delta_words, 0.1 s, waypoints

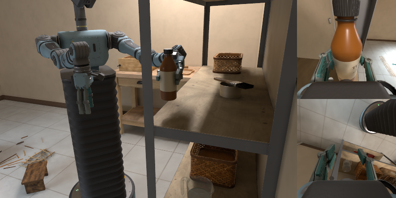R -264 320 860, 1 100 0, 7 0 100, 65. L 66 197 814, -28 26 -92, -96 -1 29, 60. Camera 1454, -1 33 95, 100 4 0

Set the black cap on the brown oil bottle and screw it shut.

R left 1 up 1 tipaway 0 L right 8 down 10 near 4 ccw 3 close 9
